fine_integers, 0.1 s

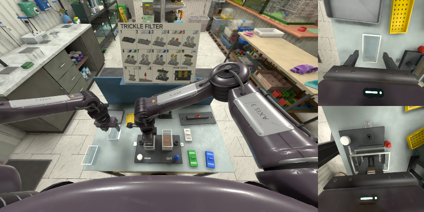R 364 58 113, 0 0 -100, 100 -1 0, 18. L 429 304 87, 0 -1 -100, 0 -100 1, 74. Base. Head 0 52. Camera 130 3 724, 61 0 -79, 0 -100 0
36402,5802,11267,22296,22056,-7,1796,42916,30412,8743,31345,24,-43,7368,0,0,0,-3,9093

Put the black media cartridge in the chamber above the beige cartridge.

36443,5818,11092,22341,22093,68,2344,42998,30424,8729,31348,23,-54,7368,-3,8,-1,-22,9092
